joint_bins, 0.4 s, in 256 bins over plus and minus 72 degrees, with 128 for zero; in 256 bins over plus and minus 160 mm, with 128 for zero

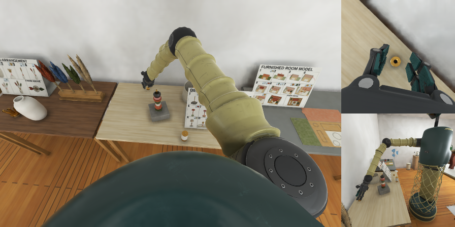R joints 93 17 19 62 76 12 85, 1006 -317 54, 55 -6 -83, -10 -100 0, 54. Torso joints 818. Base. Head -30 55. Camera 113 -37 916, 50 -29 -82, -50 -87 0

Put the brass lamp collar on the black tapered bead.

122 126 128 119 143 126 113 123 128 128 128 128 128 128
